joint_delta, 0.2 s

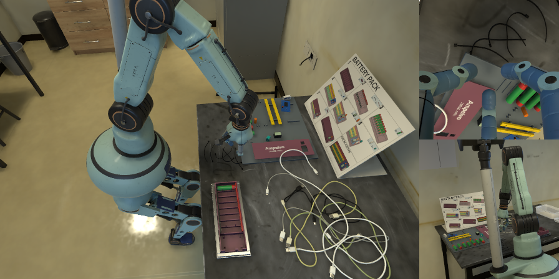R joints 16 9 129 20 37 -122, 323 -54 102, -1 16 -99, 0 99 16, 32, tips 0 -24 146, 21 12 146, -21 12 146. Torso joints 185. Base. Camera 213 -659 880, 1 64 -77, 100 -6 -5

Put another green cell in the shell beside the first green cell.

R378522476413463691500t500500500i500500500m500500500 B500500500
